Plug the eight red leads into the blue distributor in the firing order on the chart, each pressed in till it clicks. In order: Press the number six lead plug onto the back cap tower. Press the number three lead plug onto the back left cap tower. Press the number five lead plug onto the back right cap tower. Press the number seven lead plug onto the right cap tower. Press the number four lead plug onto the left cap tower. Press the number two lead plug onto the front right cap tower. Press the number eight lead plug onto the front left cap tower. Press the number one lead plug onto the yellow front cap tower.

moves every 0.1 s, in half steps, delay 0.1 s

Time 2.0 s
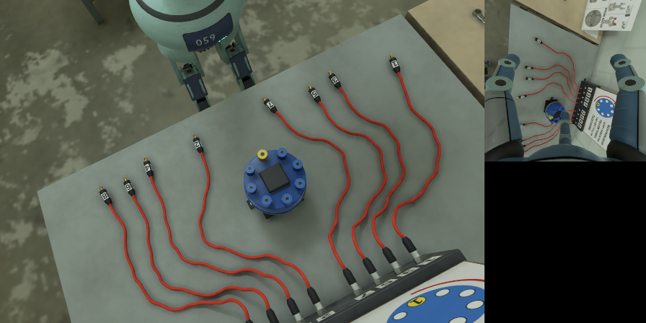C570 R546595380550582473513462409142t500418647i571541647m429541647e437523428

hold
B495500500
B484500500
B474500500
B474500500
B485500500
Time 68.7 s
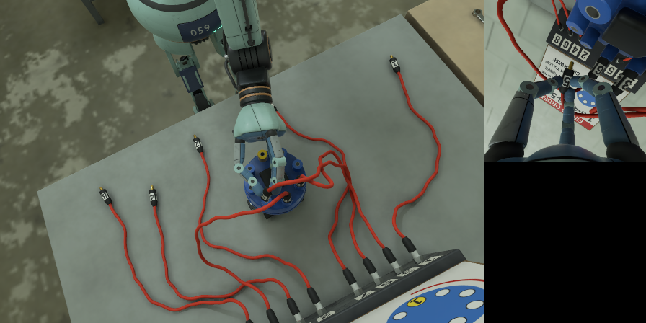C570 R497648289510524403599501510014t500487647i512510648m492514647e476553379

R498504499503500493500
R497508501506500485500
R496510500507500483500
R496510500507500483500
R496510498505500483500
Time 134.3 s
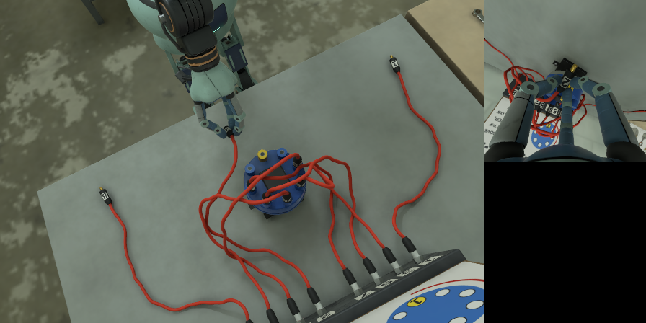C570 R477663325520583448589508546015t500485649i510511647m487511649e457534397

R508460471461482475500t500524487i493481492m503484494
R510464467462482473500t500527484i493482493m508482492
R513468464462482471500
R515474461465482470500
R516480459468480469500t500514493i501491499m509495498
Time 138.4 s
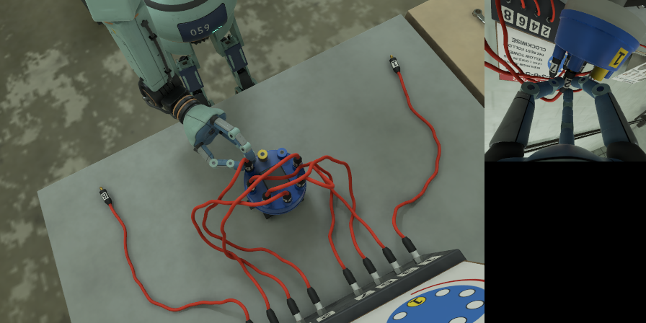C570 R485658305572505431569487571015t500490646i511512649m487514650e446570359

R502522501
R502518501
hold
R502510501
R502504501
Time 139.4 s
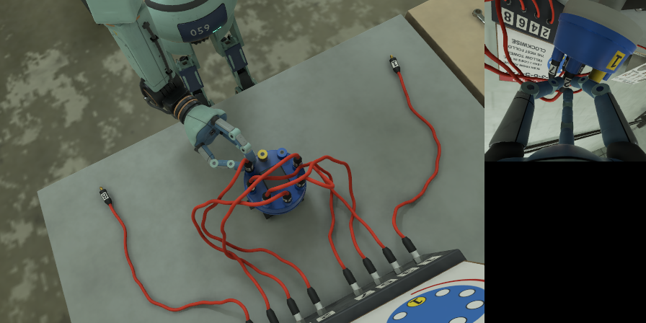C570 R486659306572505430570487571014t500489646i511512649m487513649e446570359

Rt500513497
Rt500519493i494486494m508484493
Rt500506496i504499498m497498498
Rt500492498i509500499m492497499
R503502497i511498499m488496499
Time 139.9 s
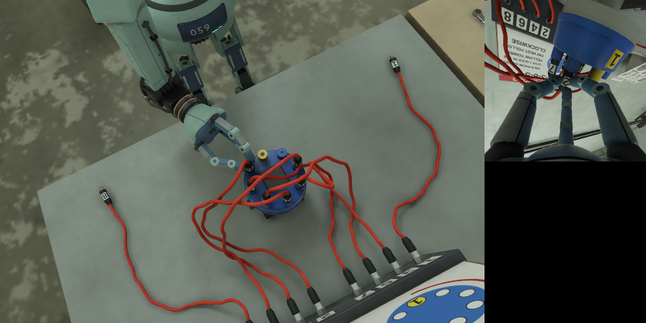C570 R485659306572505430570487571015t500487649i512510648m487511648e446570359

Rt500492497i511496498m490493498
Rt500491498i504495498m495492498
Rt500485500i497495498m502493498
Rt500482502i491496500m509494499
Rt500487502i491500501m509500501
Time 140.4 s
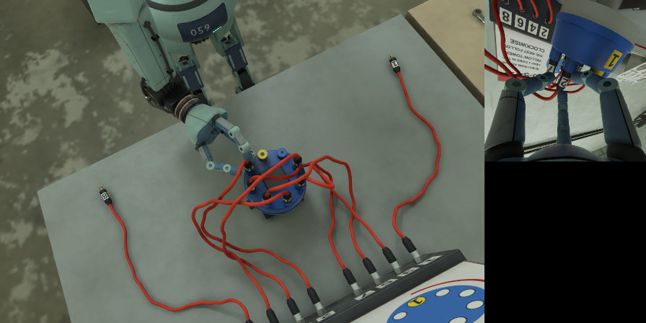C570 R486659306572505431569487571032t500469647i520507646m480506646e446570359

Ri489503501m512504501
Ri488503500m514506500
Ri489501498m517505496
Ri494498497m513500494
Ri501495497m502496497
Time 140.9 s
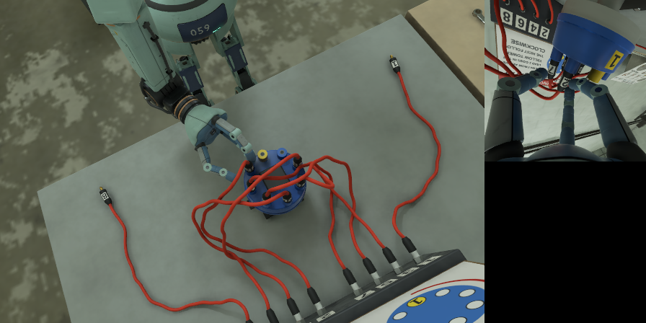C570 R486659306572505431569487571029t500460649i507511647m494513647e446570359

Rt500503499i505496499m496495498
R499498506t500504499i505498500m493496500
R497494512502500501500t500504499i508497501m492497501
R493492512504502506500m489496502
R489492510503506512500t500502499i502500500m495499501
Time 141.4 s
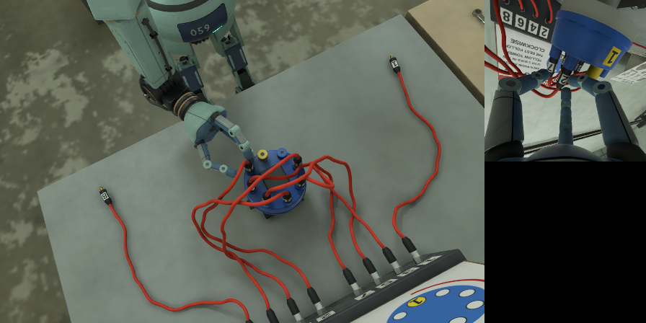C570 R486658307572507431570487571028t500464648i514507647m488508646e446569359

R483490510506508522500i499501500m499500500
R476488511507508529500t500502499m503502500
R464488513508510536500
R456490512512512544500
R450494509513514547500i499500500
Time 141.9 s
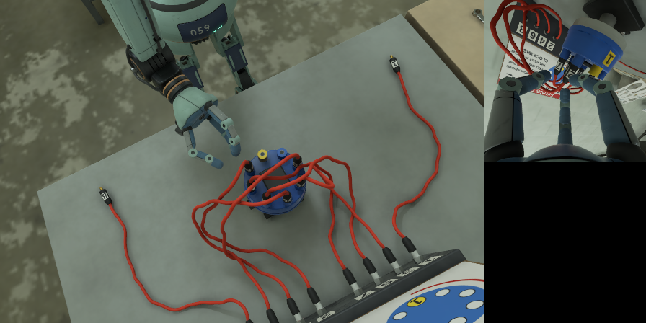C570 R478656310561528426577502564028t500466646i514507647m486508647e445556369

R446496505513514545500
R443500502515512546500
R439502500517512546500
R434506498522512544500
R431508494525512543500
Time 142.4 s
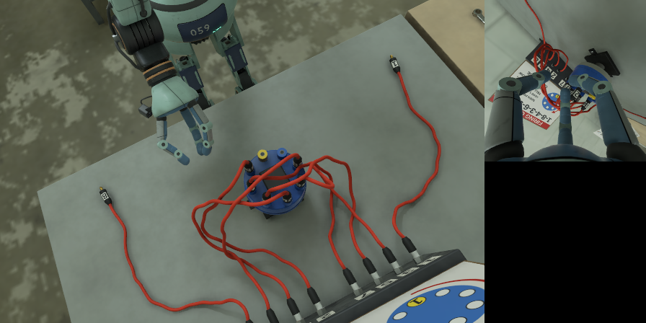C570 R461657311533559426577528557027t500466646i513507647m487508647e446540386

R428512491528514542500
R427516488529514539500
R421520486533514534500
R416524482537514531500
R415528479540516528500
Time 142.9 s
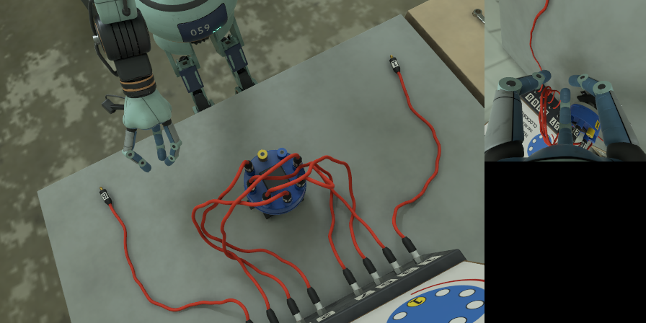C570 R439662309500583444572539557027t500466646i513507647m487508647e446537391

R416532477543516523500
R410536472545516517500
R408542471545518511500
R406552471545518506500
R410558470545518502500
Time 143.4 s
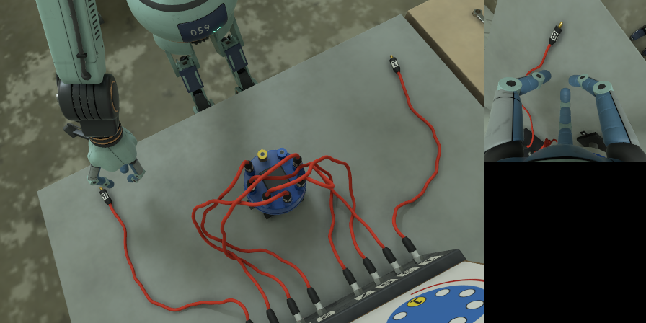C570 R415672304479596483575527561027t500466646i513507647m487508647e441548376

R422560473540516498500
R439556480531512494500
R460550487519506495500
R479540493510502498500
R492522499
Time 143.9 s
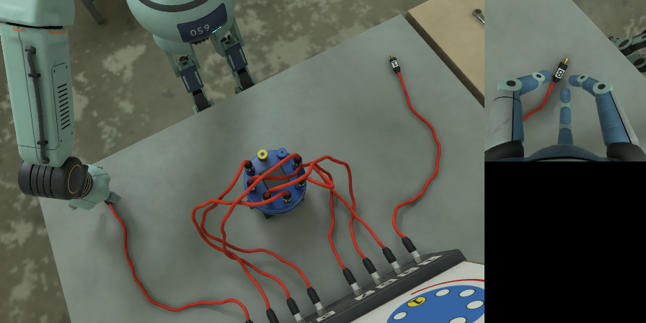C570 R398687298482597515582506557027t500466646i513507647m487508647e429575358

hold
R500500500
hold
R500502500
R500508500
R500514500
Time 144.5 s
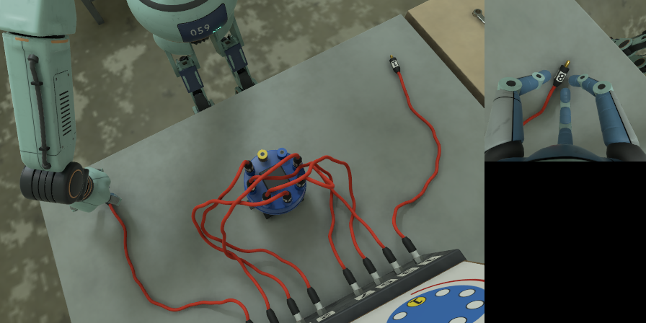C570 R397689298482597515582506557027t500466646i513507647m487508647e428578356

R501520498
R500520500
R500516500
R500510500
hold
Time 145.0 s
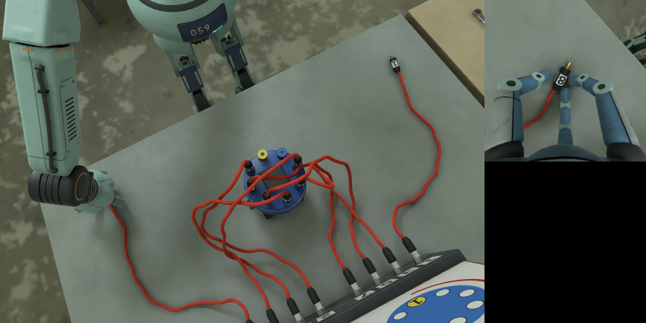C570 R397693298482597515582506557027t500466646i513507647m487508647e428581355

hold
hold
Rt500509503i497499500m503498500
Rt500508503
Rt500509503
Rt500514499
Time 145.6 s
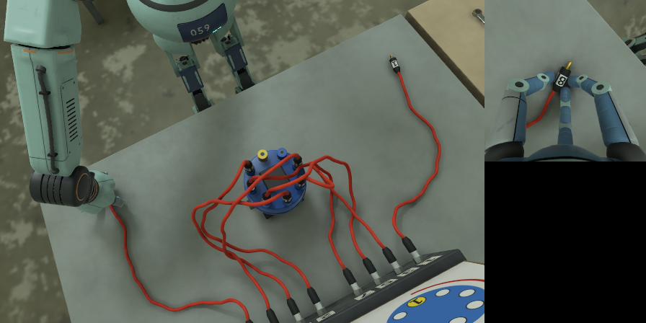C570 R397694298482597515582506557019t500473649i511507647m489507647e428581355

Rt500516497
Rt500518496
Rt500519494i500497499m501497499
Rt500520492i499494499m502493498
Rt500523489i499490498m502488497
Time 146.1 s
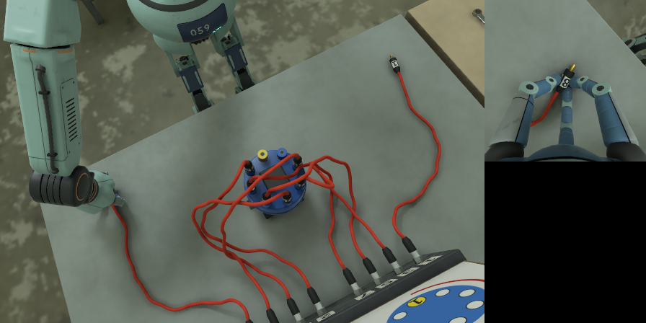C570 R397694298482597515582506557015t500484650i511510647m489511648e428581355

Rt500525486i498486496m503484495
Rt500527484i497484495m505482494
hold
R502498501
R505482498498498499500t500512495i499494498m501493498
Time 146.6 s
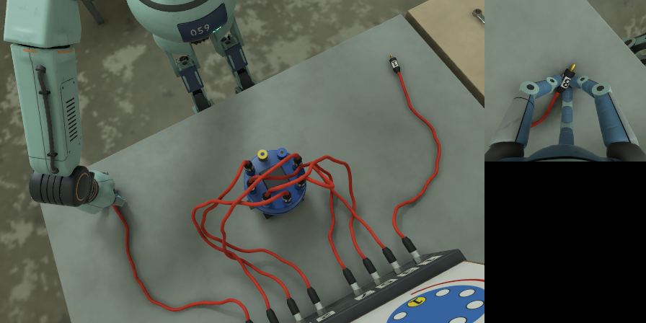C570 R397694298482597515582506557014t500485649i511510648m489511648e428581355

R511462494496498500500t500519491i499490497m501488497
R526442496490496502500t500523488i498486496m502484496
R543430501483494504500t500525486i497484495m504483494
R562422507474492504500t500526484i495482494m507481493
R577420513466490503500t500527483i493481493m509481491
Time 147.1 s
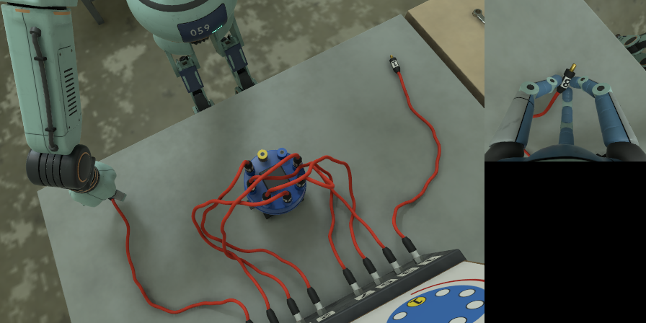C570 R405680298480598504579514559014t500485649i511510647m489511648e432569360

R587426520461488499500
R590432523460488496500
R589440525459488493500
R587448526461488490500
R569462521468490488500
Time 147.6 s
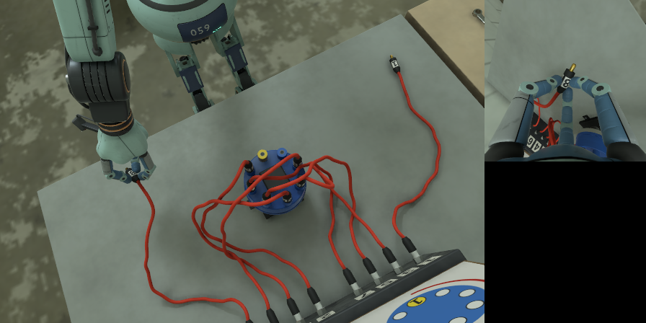C570 R429661303485592465573534559014t500485648i510510648m490511647e445543382

R548476514478492491500
R541484511482494490500
R541484511482494490500
R554480517480492487500
R575476523472488479500
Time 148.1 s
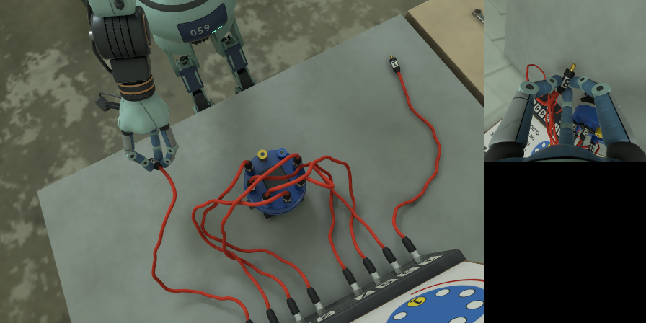C570 R443654307496584445573540556014t500485648i510510648m490511648e448535394

R588474527469486471500
R590476528468486469500
R589480525471486466500
R586484522475484463500
R587488520478484460500
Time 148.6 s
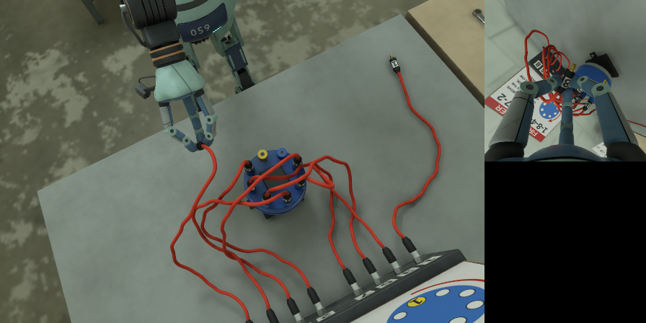C570 R467647313524563426577534554014t500485648i510510648m490511648e451532401

R584494517481484459500
R584500512483482458500
R582504507488482458500
R576510500490484459500
R567516492492486464500
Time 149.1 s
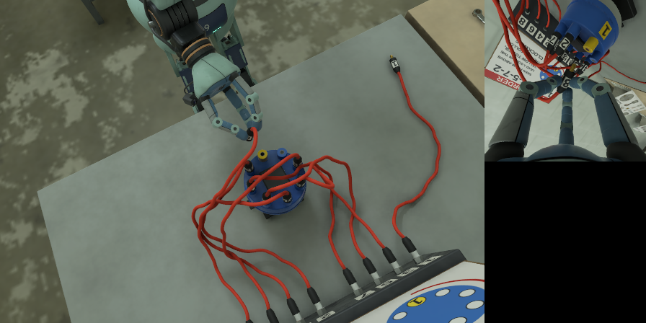C570 R491645317555536425577513562013t500485648i510510648m489511648e455538390

R556518487492488473500
R544518484493490480500
R527514488495492487500
R509508493499496493500
R501502498
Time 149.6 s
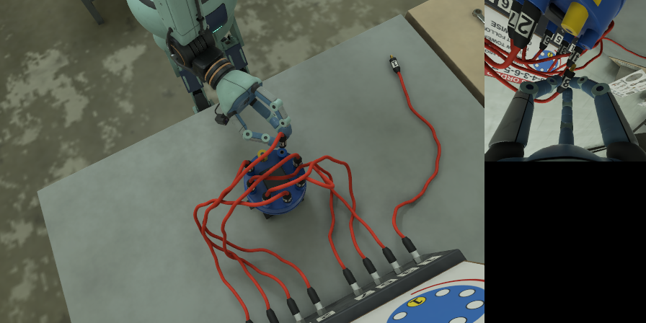C570 R504649314567520429573500569013t500485648i510510648m489511648e461551375

hold
hold
hold
hold
hold
R500512500498500504500
